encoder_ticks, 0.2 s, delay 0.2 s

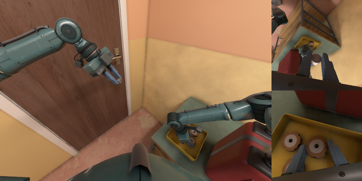R joints 80 37 -126 105 68 -94 1, 339 -312 28, -14 -64 -75, -97 23 -1, 47. L joints 95 48 -74 107 111 -77 -50, 440 95 372, 8 -53 -84, 92 -29 27, 21. Torso joints 374. Base. Head 2 41. Camera 114 3 590, 76 3 -65, 3 -100 0
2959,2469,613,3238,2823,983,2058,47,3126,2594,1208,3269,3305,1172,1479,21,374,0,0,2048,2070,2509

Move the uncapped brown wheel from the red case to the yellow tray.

2961,2470,614,3240,2824,981,2058,62,3126,2595,1208,3270,3305,1172,1479,0,373,0,0,2048,2070,2509
